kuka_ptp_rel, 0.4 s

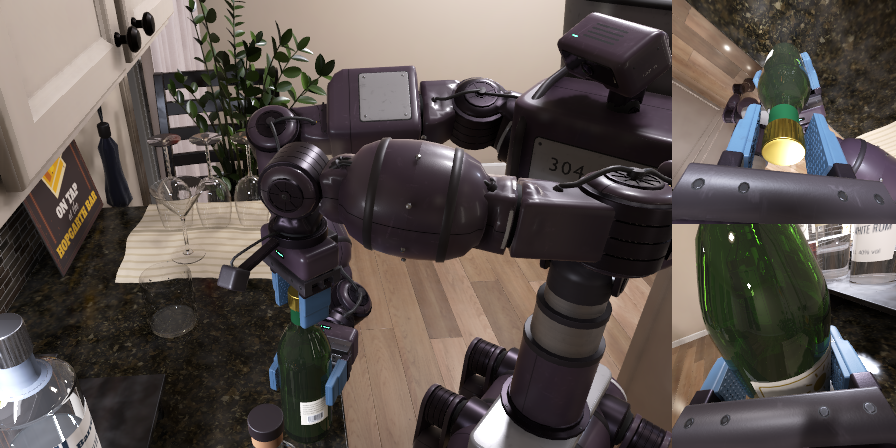R joints 69 65 -96 116 -43 -58 -53, 629 -186 121, 94 35 0, 35 -94 -1, 73. L joints 107 6 -74 48 -83 93 -128, 623 -190 256, 0 1 -100, -21 -98 -1, 45. Torso joints 265. Camera 1017 197 710, -65 -55 -52, -65 76 0

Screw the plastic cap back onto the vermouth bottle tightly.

R: GRIP(62.9)
L: PTP_REL {A1 0.55, A2 -0.05, A3 -1.02, A4 -0.69, A5 1.41, A6 -0.29, A7 37.14}
